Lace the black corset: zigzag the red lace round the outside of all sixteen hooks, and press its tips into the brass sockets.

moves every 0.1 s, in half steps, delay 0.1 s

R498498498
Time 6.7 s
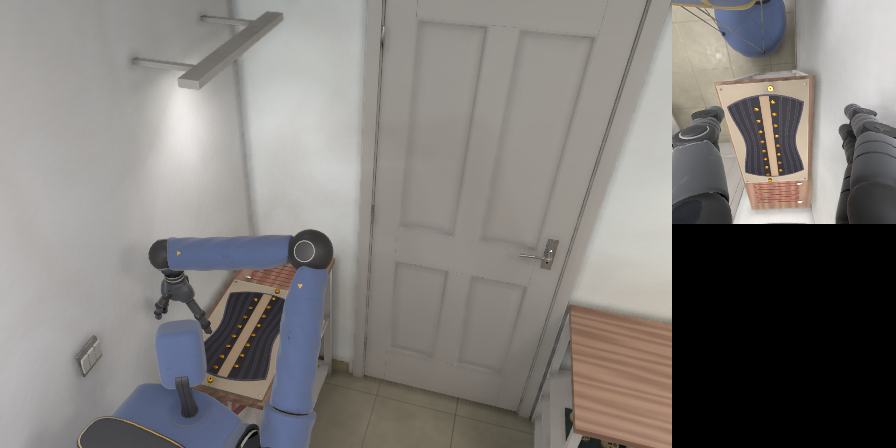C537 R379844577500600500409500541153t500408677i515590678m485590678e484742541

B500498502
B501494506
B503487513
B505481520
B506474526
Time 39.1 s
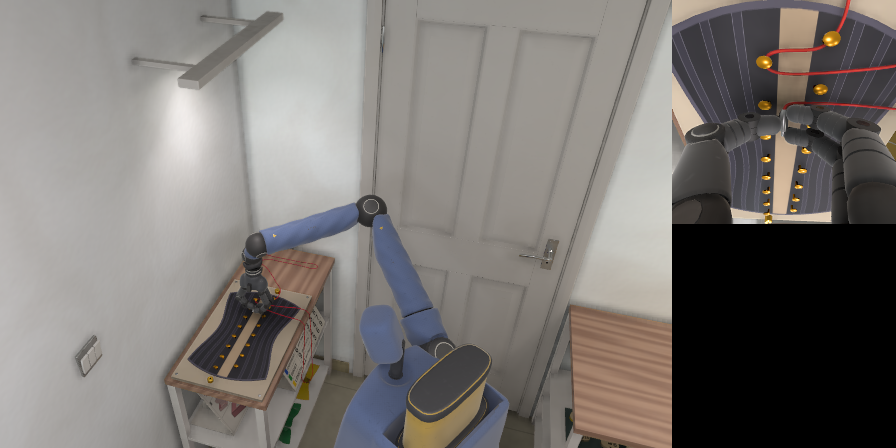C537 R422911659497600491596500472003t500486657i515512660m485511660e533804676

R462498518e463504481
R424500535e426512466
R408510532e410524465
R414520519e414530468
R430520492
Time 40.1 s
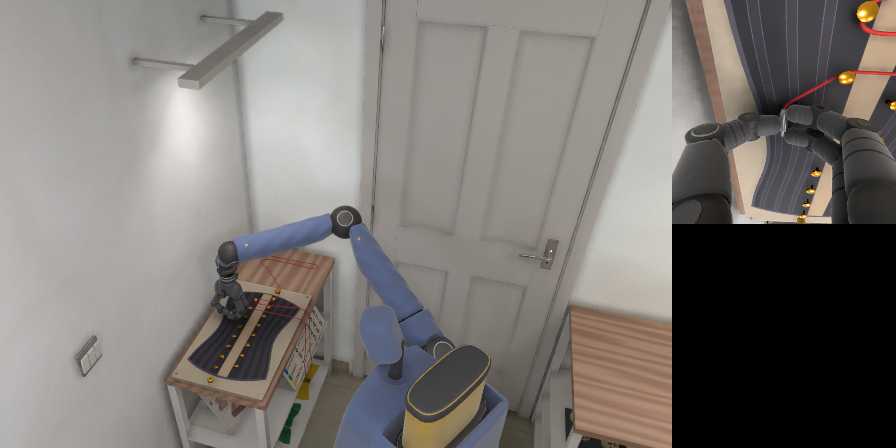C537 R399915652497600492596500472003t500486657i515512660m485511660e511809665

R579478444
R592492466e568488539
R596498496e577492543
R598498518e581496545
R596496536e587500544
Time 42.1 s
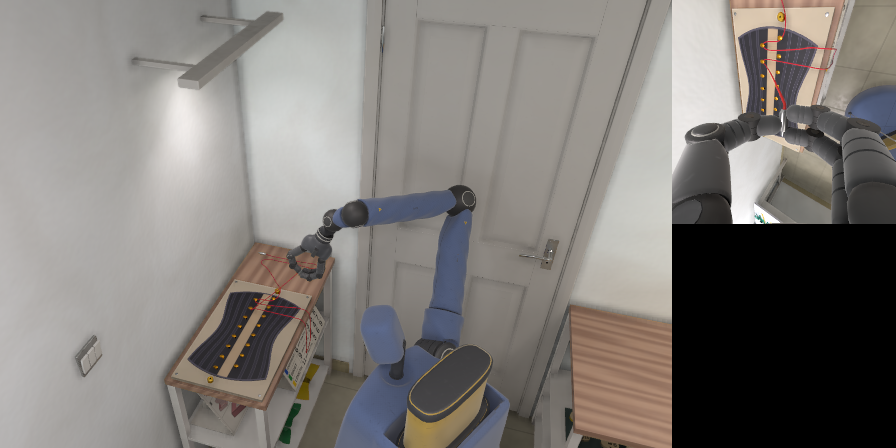C537 R471847642452588499586546478003t500486657i515512660m485511660e612794678

R554402484503498520500e581520488
R554402484503498520500e577522487
R554402484503498520500e573522487
R552404484503496520500e559532500
R553404486503496520500e546538507
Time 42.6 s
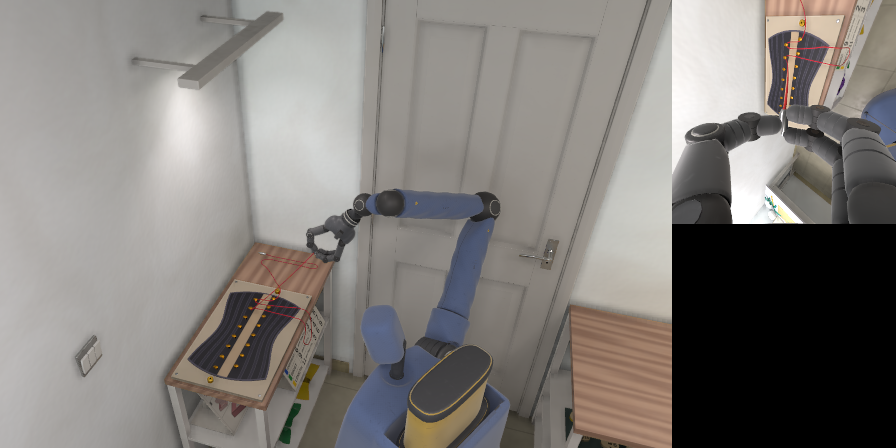C537 R486821639437577500576562481003t500486657i515512660m485511660e633798673

R553406488503498520500
R554404484503498520500
R556402484505498519500
R552402484505498519500
R552404484503498520500e530524500
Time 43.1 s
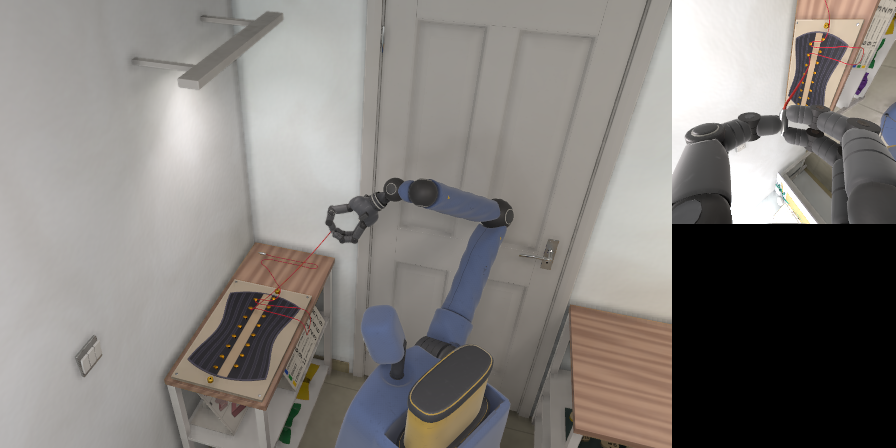C537 R500795636423564501563576486003t500486657i515512660m485511660e645804672

R552406484503498520500
R553406486503498520500
R554404484503498522500
R554404484503498522500
R553404486503498520500e532510485
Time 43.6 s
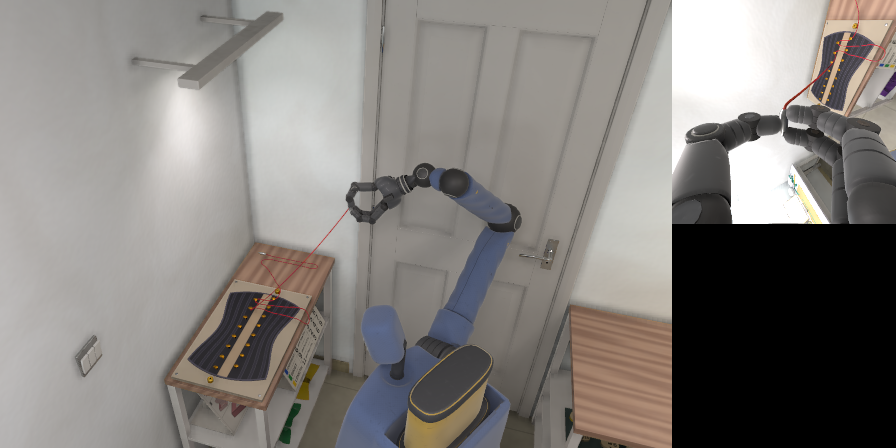C537 R515769632412548501548587489003t500486657i515512660m485511660e652808670

R552404484505498519500e528508486
R552404484505498521500e508510501
R553404486503498522500e505508503
R551406487503498522500
R554404482503498522500
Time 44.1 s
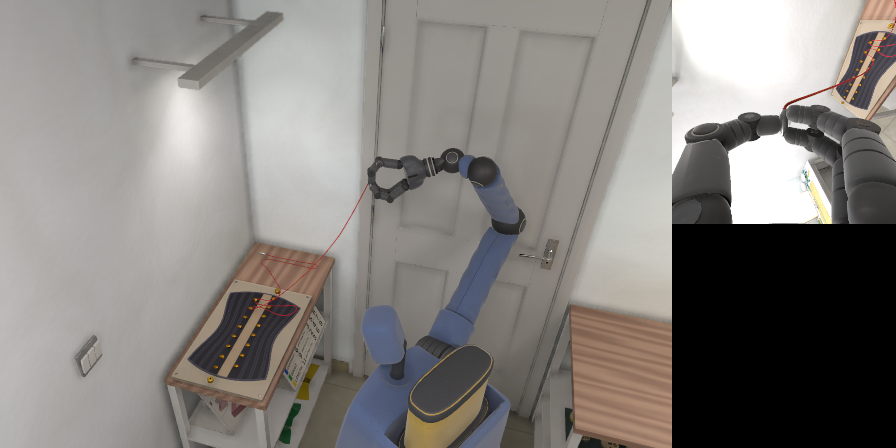C537 R529743629405531500531595493003t500486657i515512660m485511660e656808668

R554404482503500522500
R552404484503500522500
R550404485505498521500
R550404485505498521500e499494496
R550404485503498522500e497494496
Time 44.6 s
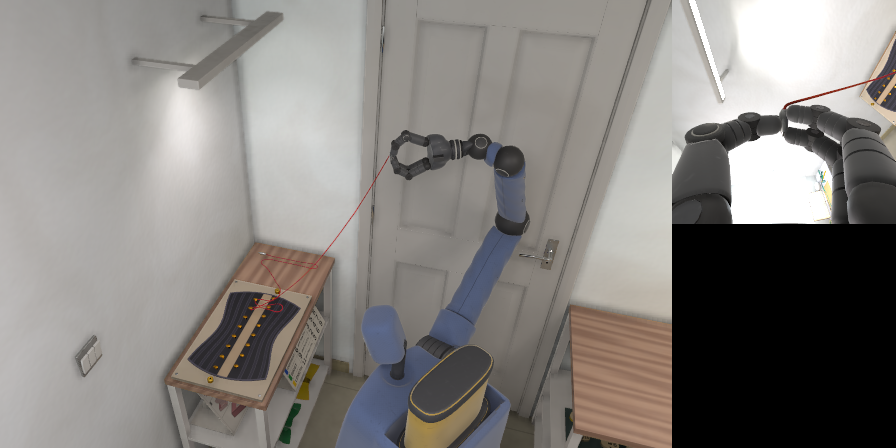C537 R543717626401512500512599497003t500486657i515512660m485511660e657805664

R550406485503498522500
R550410485503498522500
R546418485503498520500
R537432489502500516500
R527446490502500512500
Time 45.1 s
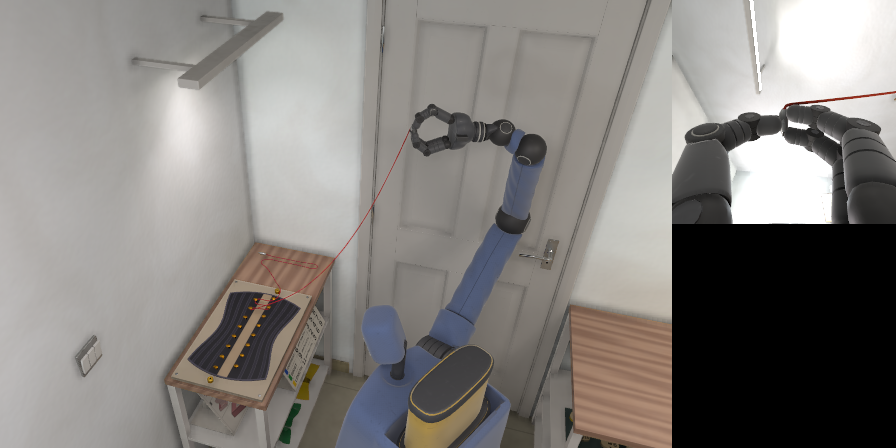C537 R557693622400495497495600500003t500486657i515512660m485511660e656800661

R515470492501500508500
hold
R499498496
hold
hold
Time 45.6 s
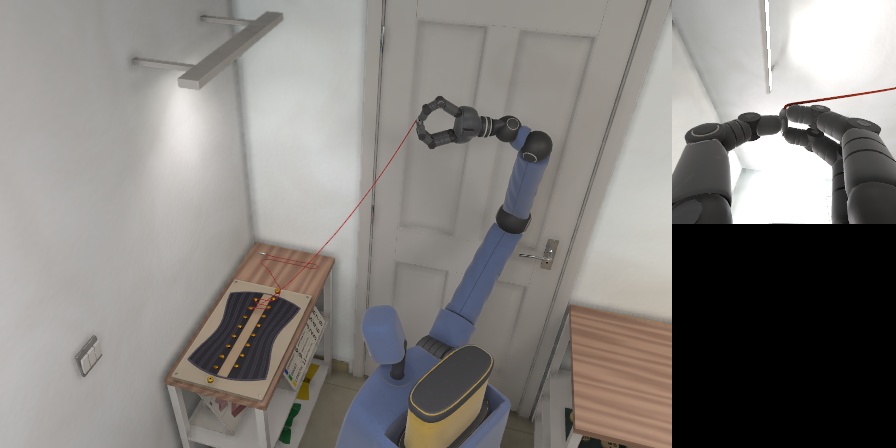C537 R559688622401490498490600500003t500486657i515512660m485511660e656798659

hold
hold
R502498498
hold
hold
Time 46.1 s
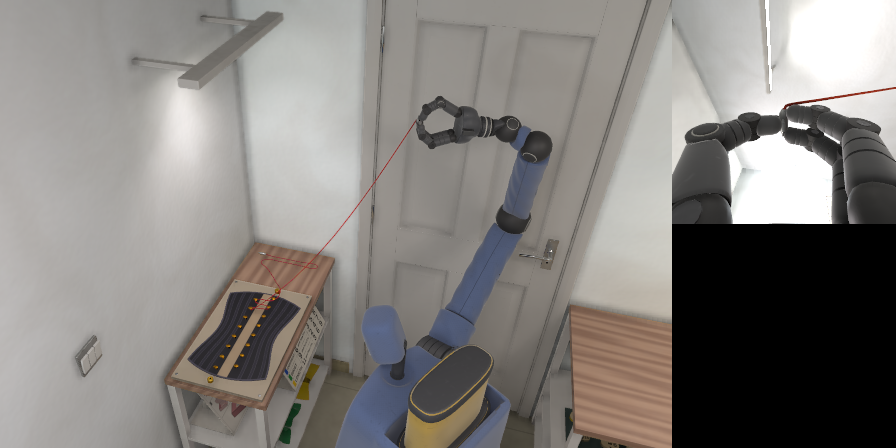C537 R559688622401490498490600500003t500486657i515512660m485511660e656798659

hold
hold
R499498494
hold
R491518495499500496500
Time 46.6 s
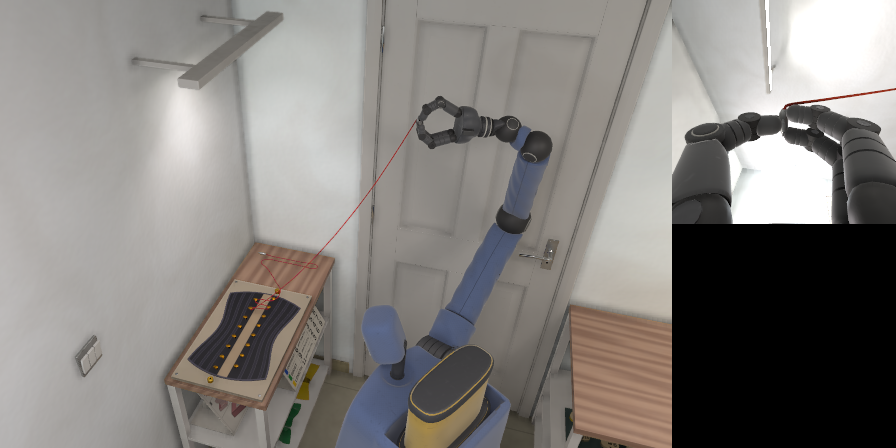C537 R559688622401490498490600500003t500486657i515512660m485511660e656798659

R477554497498500486500e513520508
R465584499497502478500
R462596500497502476500
R459600498497502476500
R457600498496502474500
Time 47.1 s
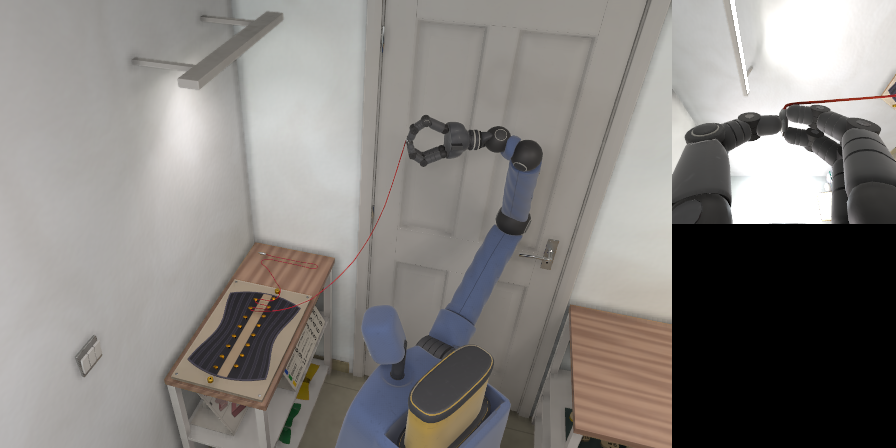C537 R552708623400505499505600498003t500486657i515512660m485511660e657802662

R459598498496502474500e505516509
R459598498496502472500e505514509
R461598498496502474500e501514510
R459598498496502474500e496512513
R458600500498502474500e494512513
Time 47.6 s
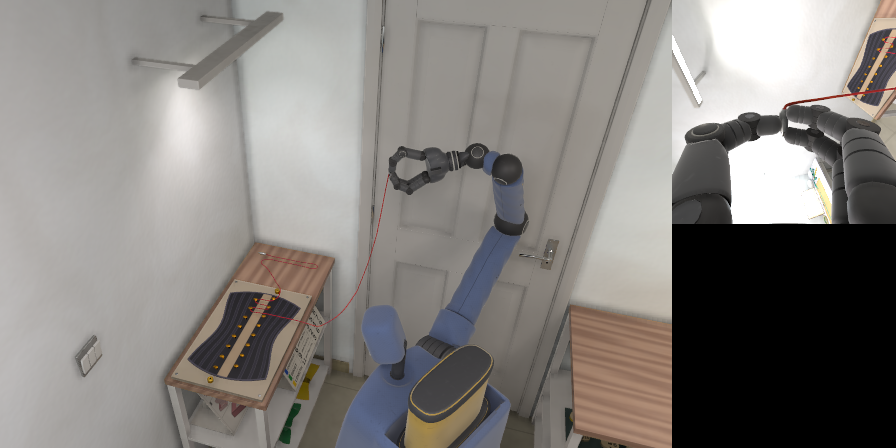C537 R541736624404527501527596493003t500486657i515512660m485511660e657806666

R458598500496502472500e494510513
R459598498496502472500e492510513
R459598498496502474500e488508516
R458600500496502474500e486508516
R458600500496502474500e486508516
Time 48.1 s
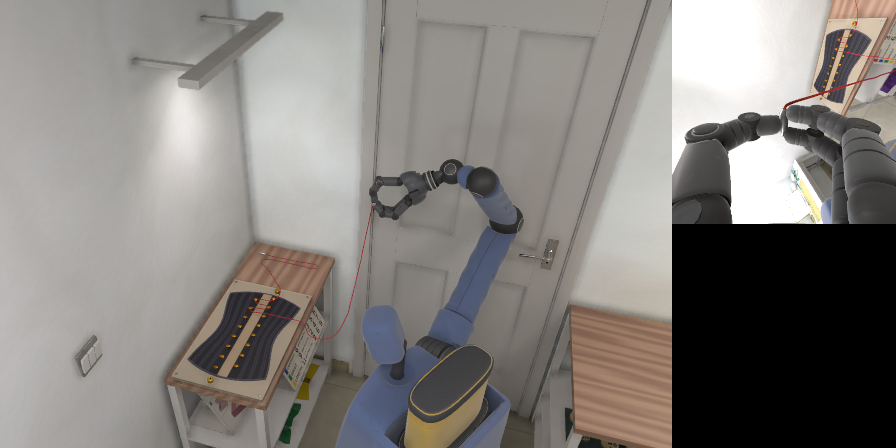C537 R530764625412548502548587489003t500486657i515512660m485511660e654808669

R458600500496502474500e486506512
R459598498496502474500e498502502
R457598498496502474500e496498501
R459598498496502474500e483498511
R458600500497502476500e472500518
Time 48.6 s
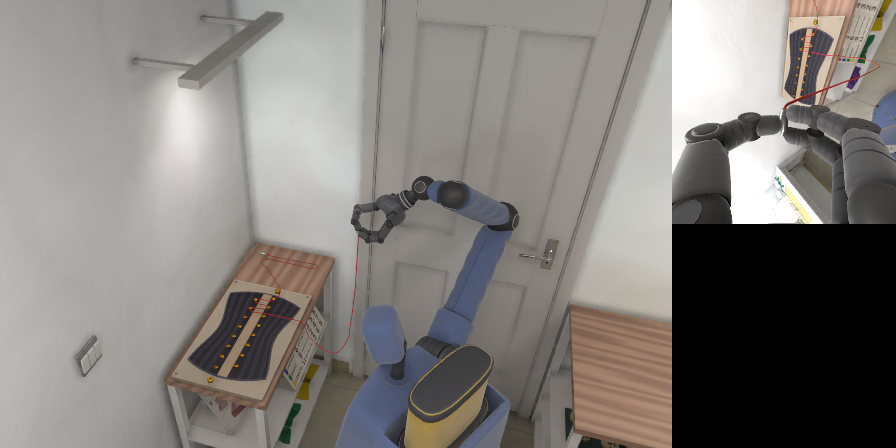C537 R518792626426567501566573484003t500486657i515512660m485511660e650807671

R456600502497502476500e466500519
R458598500497502476500e466496515
R458598500496502474500e476486503
R458600500496502474500e472484504
R457600498497502476500e458490514
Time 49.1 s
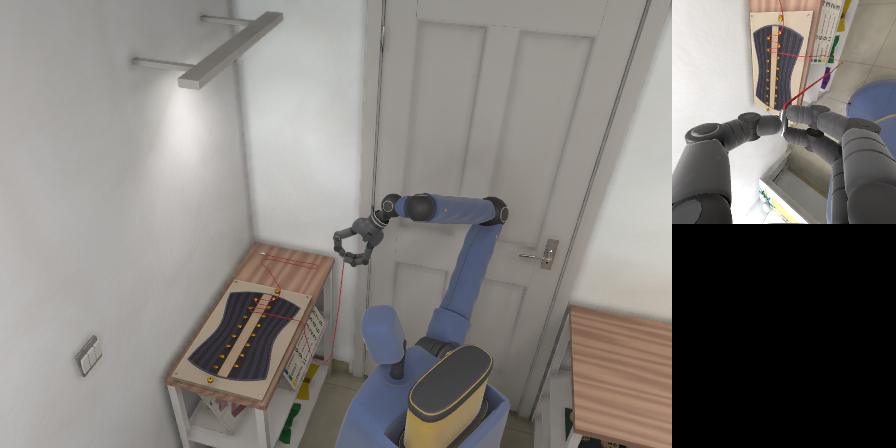C537 R507820627443582500581556480003t500486657i515512660m485511660e641803674

R458602500497502476500e444494520
R458600502497502476500e442492519
R458600500497502476500e450480505
R458600500497502476500e444476502
R458598500497502476500e429486512
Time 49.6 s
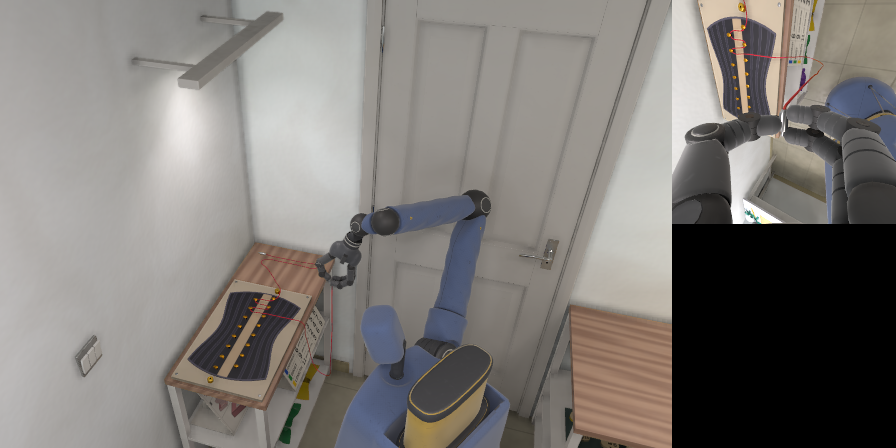C537 R496849628463593497591535476003t500486657i515512660m485511660e625798677

R456600500497502476500e414496521
R456602502497504476500e406500522
R456600500497504478500e412490509
R454598501497502478500e415482498
R448596502497502480500e403492502
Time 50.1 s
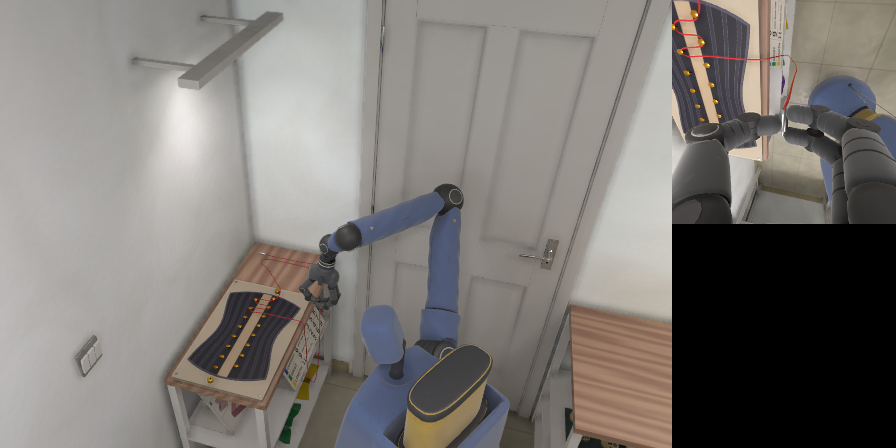C537 R485877629485599494595513473003t500486657i515512660m485511660e601794680

R438590505498502484500e395510511
R430584508498502488500e391520514
R421574510499502492500e395524511
R412564509e400526507
R407554512e405526502
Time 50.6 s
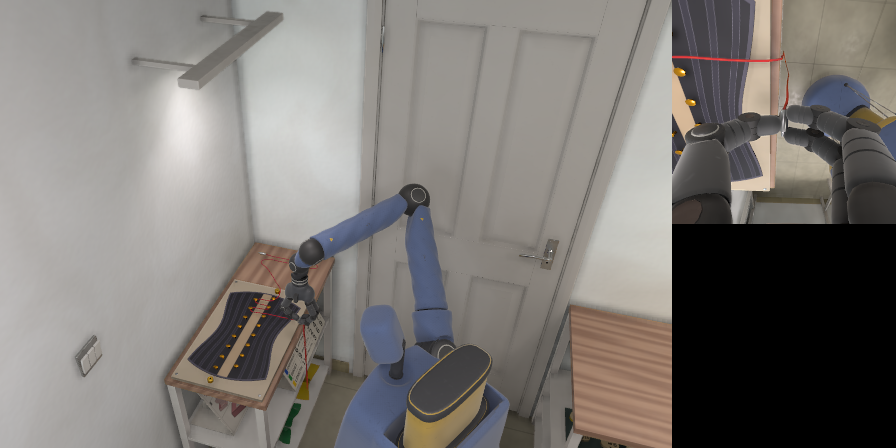C537 R466901632498600491596499471003t500486657i515512660m485511660e571795681

R401546516e409526497
R398534521
R394520524
R393508530
R396502533e421510473
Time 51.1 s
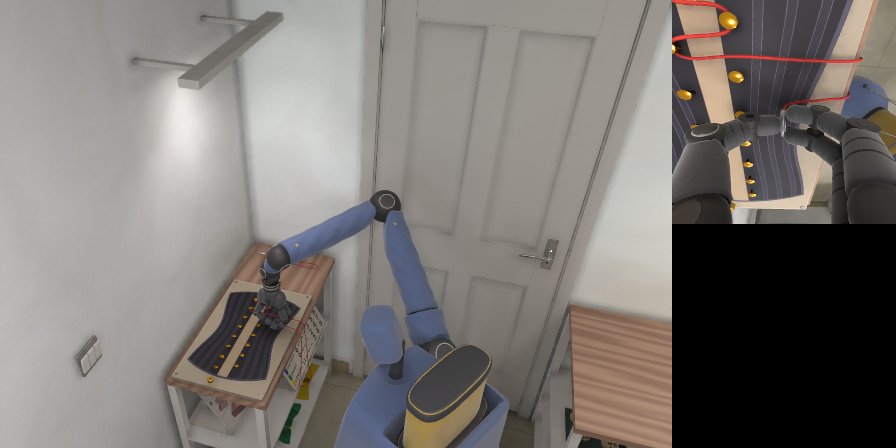C537 R439911638499600491596499472003t500486657i515512660m485511660e546801679

R404498534
R420496534
R446494528
R474492514
R494492501502500502500
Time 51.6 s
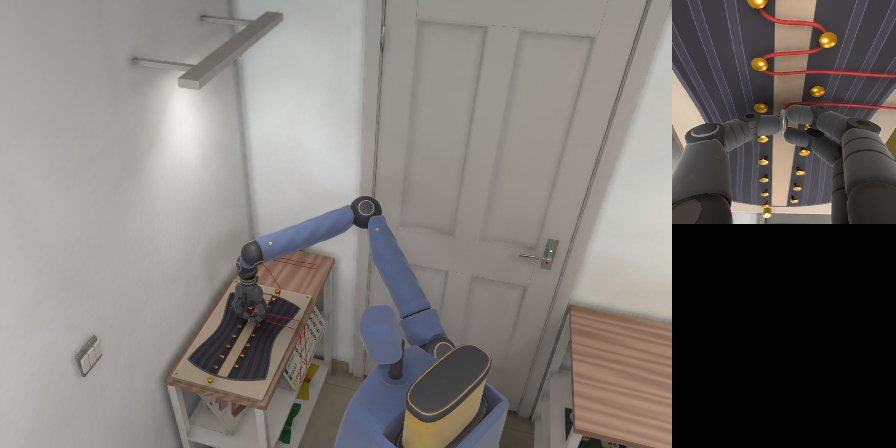C537 R419912647498600491596499471003t500486657i515512660m485511660e528803673

hold
hold
hold
hold
R500496500
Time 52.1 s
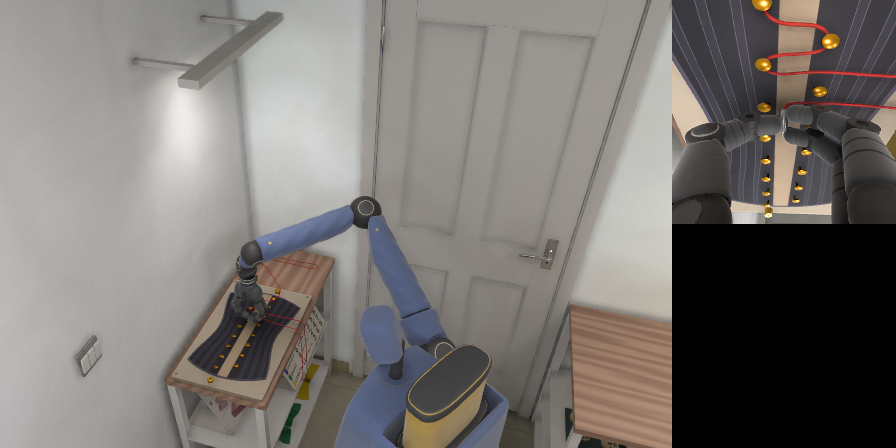C537 R419912647498600491596500472003t500486657i515512660m485511660e528803673

R500496502
hold
hold
hold
hold
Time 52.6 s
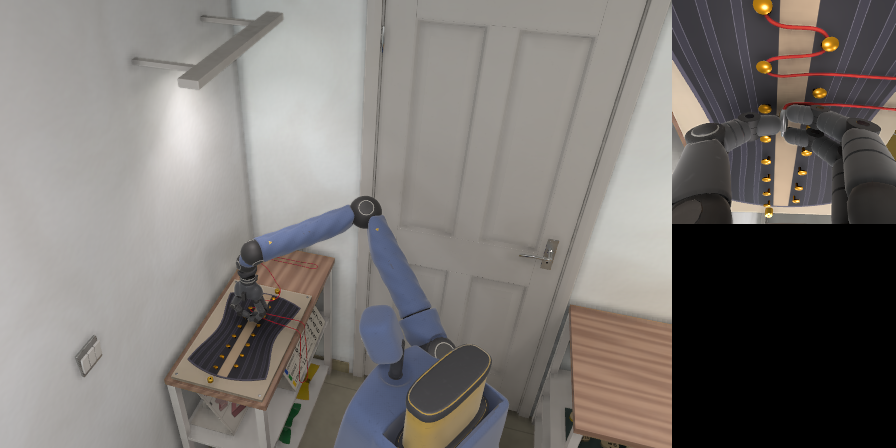C537 R419911648498600491596500471003t500486657i515512660m485511660e528803673

R460498516
R422498532
R407510530
R416520518e424524463
R432518494
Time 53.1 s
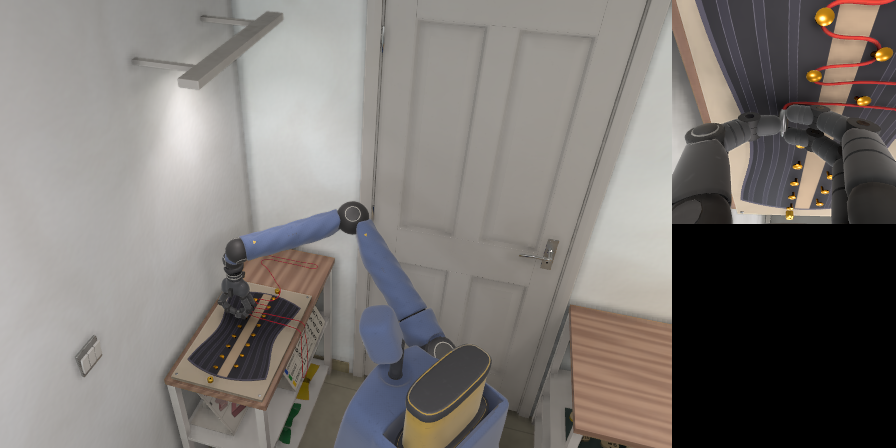C537 R403913654498600491596499472003t500486657i515512660m485511660e517806668

R448510465
R473504437
R497494422
R529478419
R556466427
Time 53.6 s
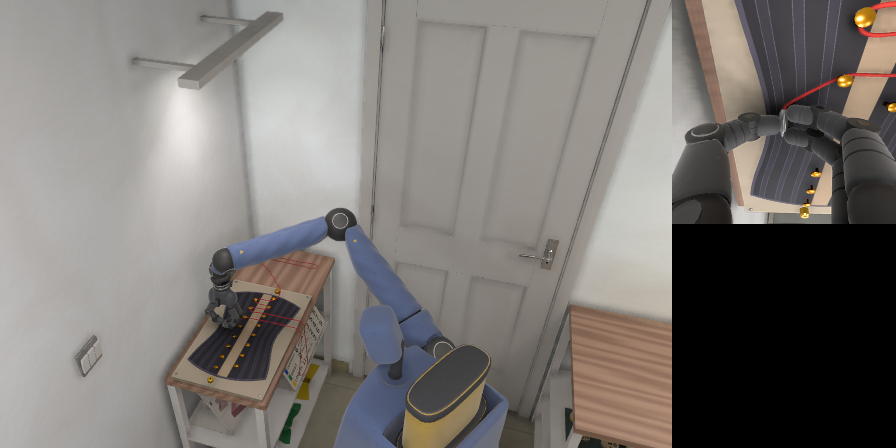C537 R395914641498600492596500471003t500486657i515512660m485511660e506808661

R579476446
R592492466e567488541
R596500494e574492548
R598498518e580496549
R597496538e586498550
